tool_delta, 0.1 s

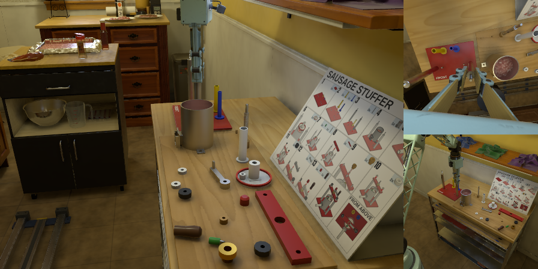R -15 312 1180, 0 100 0, -15 0 -99, 24. Base. Camera 1378, 0 41 91, 100 1 0

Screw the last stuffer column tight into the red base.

R500499500500500542477
